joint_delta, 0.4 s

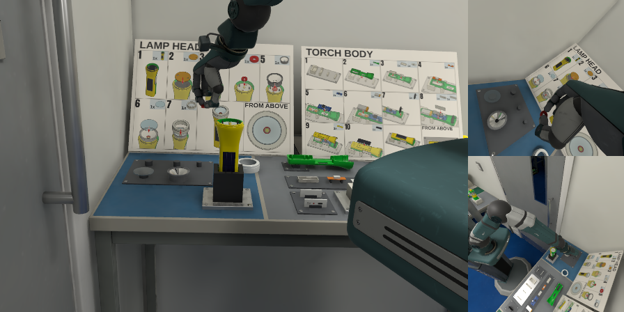R joints -7 37 99 6 5, 676 96 151, 0 5 -100, 100 6 1, 3, tips 17 33 107, 18 58 108, 7 43 68. Torso joints 707. Camera -135 470 372, 82 -45 -34, -47 -88 4

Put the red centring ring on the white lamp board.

R482370653483502497t500502499i500498499m500500500
